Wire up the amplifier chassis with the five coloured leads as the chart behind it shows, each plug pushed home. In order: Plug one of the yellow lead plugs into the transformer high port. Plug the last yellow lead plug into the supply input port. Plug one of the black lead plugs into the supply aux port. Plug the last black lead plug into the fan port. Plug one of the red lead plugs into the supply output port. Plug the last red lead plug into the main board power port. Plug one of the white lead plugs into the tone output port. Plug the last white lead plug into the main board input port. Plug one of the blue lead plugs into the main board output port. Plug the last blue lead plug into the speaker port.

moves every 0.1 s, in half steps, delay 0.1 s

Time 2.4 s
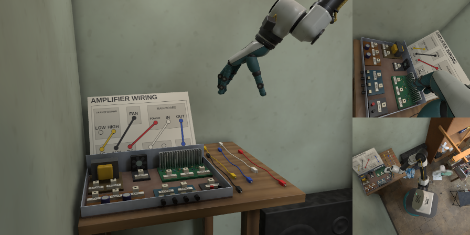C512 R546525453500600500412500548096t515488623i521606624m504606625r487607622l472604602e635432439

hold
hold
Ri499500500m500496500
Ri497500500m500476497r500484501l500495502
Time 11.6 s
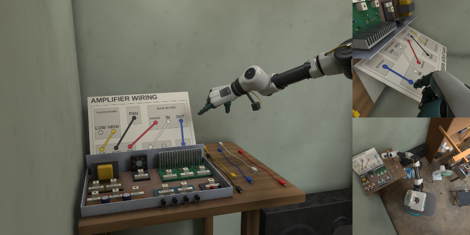C512 R537557539482567572403500476072t515488623i515605624m506544574r490540566l478539560e632504468

hold
hold
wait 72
R519498493494496502500t500506502i500488502
R537502492488490508500t500512502i500483502
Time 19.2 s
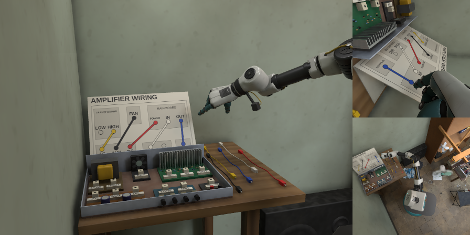C512 R537557539482567572403500476071t515488623i515605624m506544574r490540566l478539560e632504468

R558512492485484521500t500511501i500484501
R567522495489484534500t500511500i500489500
R554534499504498543500t500509499i500489500
R534538503518514543500t500510500i500488500
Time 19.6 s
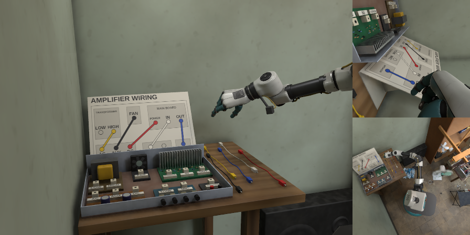C512 R547561539465568564407483468048t515502625i515586626m506544574r490540566l478539560e646517470

R515530500524524535500t500511500i500489500
R505516496522524527500t500512500i500488500
R501502496519522522500t500510500i500489500
R503500495516522518500t500509500i500494500
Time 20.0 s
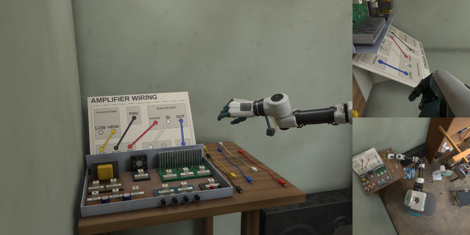C512 R549566540462550578409466477027t515515625i515572626m506544574r490540566l478539560e657544469

R505502495516522518500t500510500i500496500e502582485
R506502492516524518500t500504500e493608477
R506504492514530519500t500508498i501488497m500500499r500501499l500500499
R506504492514534519500t500504500i500499500m501500500r500501500l501500500
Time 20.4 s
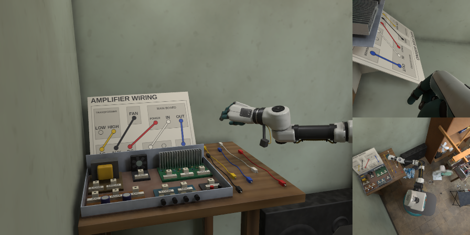C512 R550567540469537588411456488016t515524625i515566626m506544574r490540566l478539560e658560466

R503508497511536516500t501510498i501491497m500500499r500500499l501500499
R494518508505536509500t500499501i499505501m500500501r500500501l500500501
R482528518496532499500t499500501
R471536529488522489500
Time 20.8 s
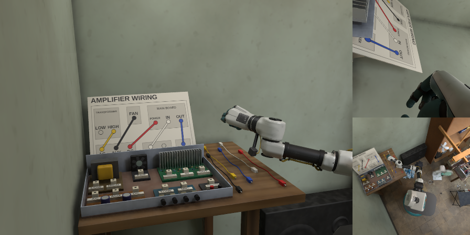C512 R551570541488532594414449506007t516530624i516561624m506544574r490540566l479539559e647586458

R467534538482512482500
R466534543479504477500
R466534543475498472500
R466532541474490468500
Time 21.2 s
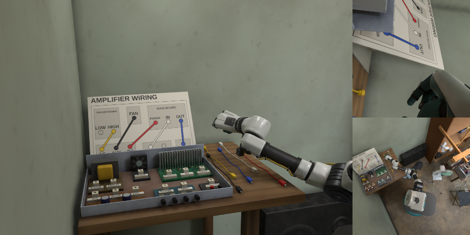C512 R545578549500544590410462519010t515529625i515564625m506544575r490540567l478539560e625596454

R468530540474482466500
R469528538474474466500
R474528532476468467500
R475528530482462472500
